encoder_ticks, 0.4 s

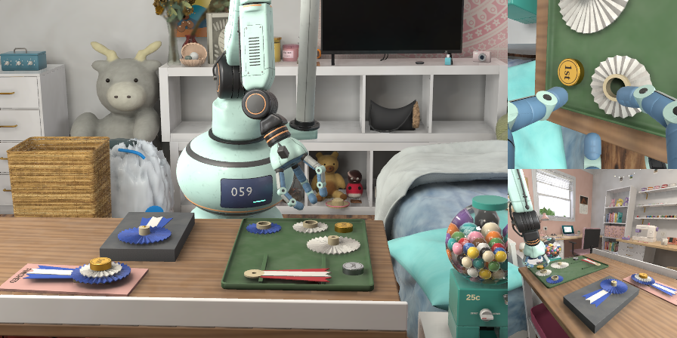R joints 4 21 137 116 27 21, 408 71 71, 42 37 -83, -61 -56 -56, 53, tips 0 -35 147, 30 17 147, -30 17 146. Torso joints 241. Camera 2227 -486 599, -95 22 -23, 23 97 -2
2091,2288,3603,3366,2354,2289,53,0,-35,147,30,17,147,-30,17,146,241

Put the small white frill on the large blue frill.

2094,2314,3579,3356,2358,2295,53,0,-35,147,30,17,147,-30,18,146,241
